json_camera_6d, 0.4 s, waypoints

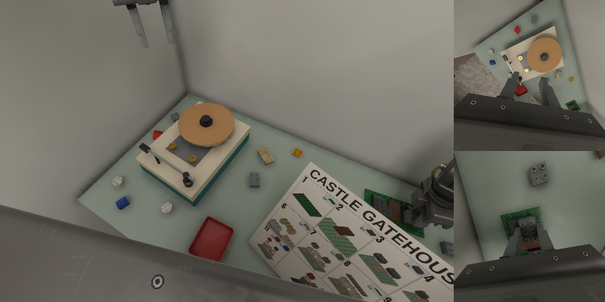R 532 184 580, 20 63 75, -39 75 -52, 30. L -147 -238 438, 0 57 82, 95 -26 18, 42. Base. Camera 628, 0 -57 -82
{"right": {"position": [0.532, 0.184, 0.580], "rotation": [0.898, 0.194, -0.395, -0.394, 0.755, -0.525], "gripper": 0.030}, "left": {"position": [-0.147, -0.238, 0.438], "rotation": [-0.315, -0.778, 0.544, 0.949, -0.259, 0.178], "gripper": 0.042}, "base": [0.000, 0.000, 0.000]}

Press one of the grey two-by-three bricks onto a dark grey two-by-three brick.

{"right": {"position": [0.532, 0.184, 0.581], "rotation": [0.896, 0.204, -0.394, -0.401, 0.751, -0.525], "gripper": 0.045}, "left": {"position": [-0.145, -0.239, 0.439], "rotation": [-0.315, -0.777, 0.545, 0.949, -0.258, 0.180], "gripper": 0.042}, "base": [0.000, 0.000, 0.000]}
